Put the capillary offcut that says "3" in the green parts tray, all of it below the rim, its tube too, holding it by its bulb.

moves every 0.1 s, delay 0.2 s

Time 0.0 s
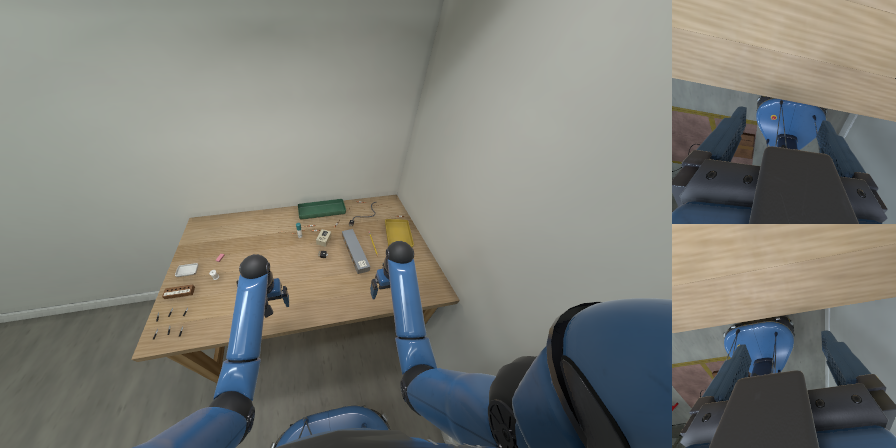C545 R549688350500600500598500521094e554655274 L448688336500600500598500521094e449653259

hold
B501499503
B505495511
R500500500 B510490521
B516485531
B521481540
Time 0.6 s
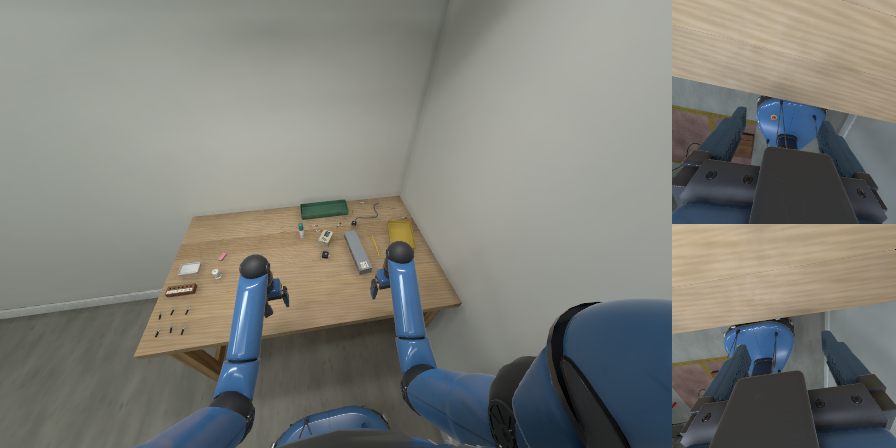C545 R549688351500600500598500521094e554655276 L448688337500600500598500521094e450653261

B525477549
B528474556
B532471562
B534469567
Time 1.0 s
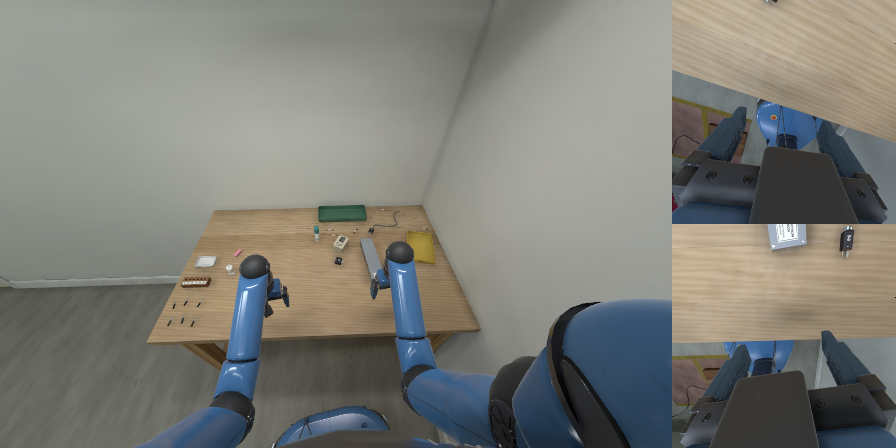C545 R549688350500600500598500521094e553655274 L448688336500600500598500521094e449653259

B536468572
B537467574
B538467573
B537468572
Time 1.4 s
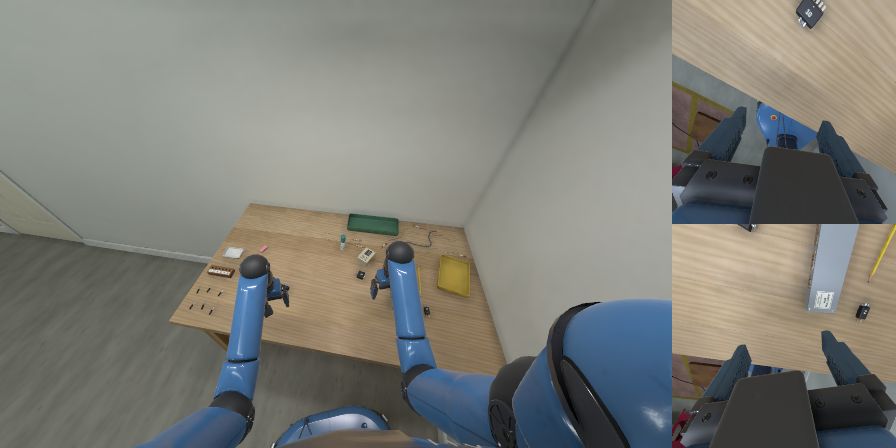C545 R549688350500600500598500521094e553655275 L448688336500600500598500521094e449653260

B536469570
B533470566
B530473560
B527476554
